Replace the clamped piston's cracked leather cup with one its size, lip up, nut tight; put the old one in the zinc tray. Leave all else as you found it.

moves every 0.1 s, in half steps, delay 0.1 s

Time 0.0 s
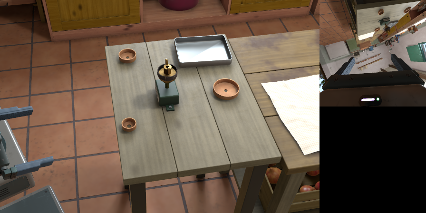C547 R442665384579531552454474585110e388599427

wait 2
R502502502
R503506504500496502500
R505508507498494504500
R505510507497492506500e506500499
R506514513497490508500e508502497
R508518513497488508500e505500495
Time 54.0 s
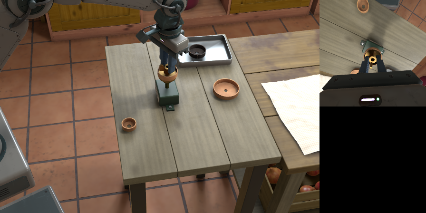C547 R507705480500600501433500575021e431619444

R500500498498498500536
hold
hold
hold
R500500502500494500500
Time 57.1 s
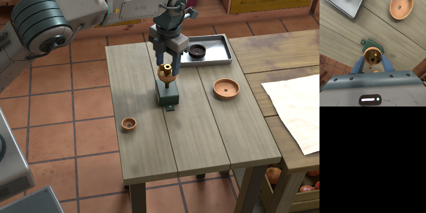C547 R507705480500600500572500430022e442626423

hold
R500500500500506500500
R500500500500528500494
R500500500498554500500
R500500500498578500500e492492515
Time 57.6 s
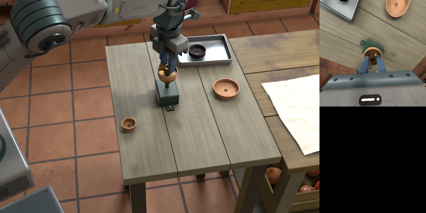C547 R507705480500600500556500417022e441625425

R500500500498592500500
R500500500500598500500
R500500500498596500500
R500500500498580500500
R500500500498558500500
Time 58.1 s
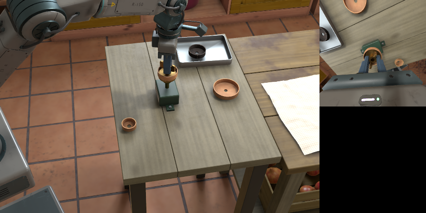C547 R507705480499600501476500403021e438622430

R500500500498540500500
R500500500498526500500
R500500500498514500500
Re502502496
hold
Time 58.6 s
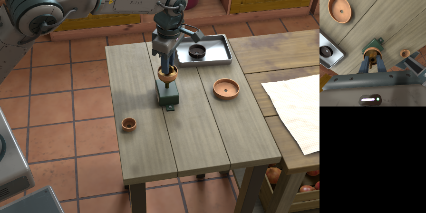C547 R507705480500600500455500410021e437622431

R500500500500500500500
hold
hold
R500500500500524500500
R500500500500552500500
R500500500500576500500
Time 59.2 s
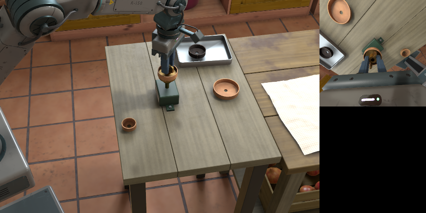C547 R507705480500600500445500416021e437621432

R500500500498592500500
R500500500498598500500
R500500500498598500500e492496517
R500500500498582500500
R500500498500562500500
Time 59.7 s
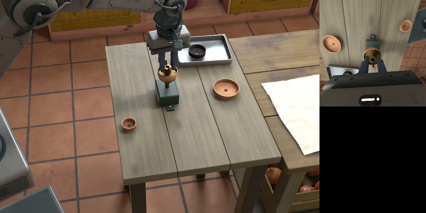C547 R507705480500600501401500484022e434620437

R500500500500542500500
R500500500500530502500
R500500500500518500500
R500500500500508500500
hold
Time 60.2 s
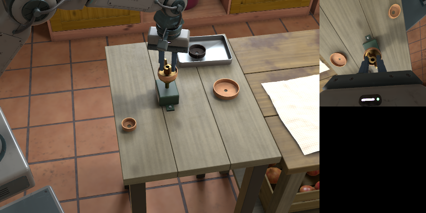C547 R507705480500600501401500512022e433619439

hold
hold
R500500498500514500500
R500500498500528500500
R500500500500534500500
R500500500500534500500
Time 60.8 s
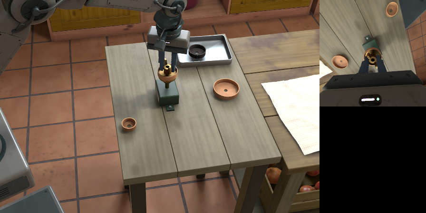C547 R507705479500600501403500525022e433619440

R500500500500534500500
R500500500498538500500
R500500500498532500500
hold
hold
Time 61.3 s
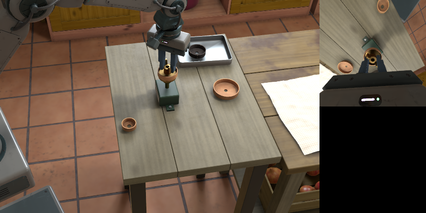C547 R507705480500600501408500540022e432619441

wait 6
R500500500500508500500
R500500500500502500528
R500500500500502500500
hold
hold
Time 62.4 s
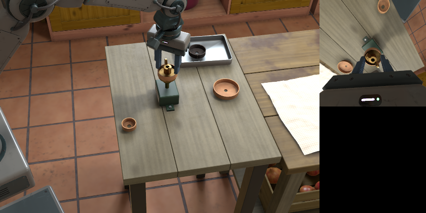C547 R507705479500600501408500539050e432619441

R500498500500502500530
R500486500
R500472500
R500458500500500496500
R500448500503500490500
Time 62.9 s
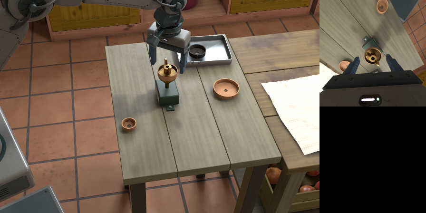C547 R507701480501600501409500540080e430618441

R492440497508500481500
R483442492509500475500e435454470
R475452489509500477500
R473464489509500479500
R475476491508500483500
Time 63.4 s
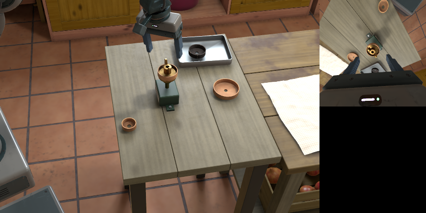C547 R503687478519598508410514541080e414607434

R477482491506500487500
R487488492503500490500
R491492495503500494500
hold
hold
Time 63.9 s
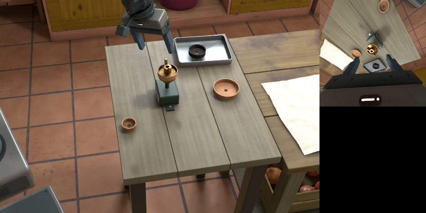C547 R498683476528595512412521542080e406603432

hold
hold
hold
hold
hold
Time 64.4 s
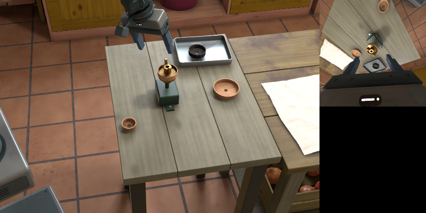C547 R498683476528595512412521542080e406603432

hold
hold
hold
hold
hold
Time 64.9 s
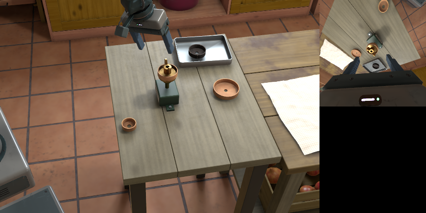C547 R498683476528595512412521542080e406603432

done
